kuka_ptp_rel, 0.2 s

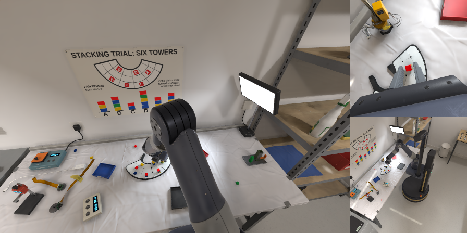R joints -26 48 93 -37 32 90, 524 151 52, 32 -20 -93, -55 -84 -1, 28. Torso joints 470. Base. Head -8 38. Camera 27 142 758, 78 -11 -62, -14 -99 0

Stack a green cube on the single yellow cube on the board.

PTP_REL {A1 0.17, A2 -1.90, A3 0.11, A4 1.61, A5 1.38, A6 -2.07}
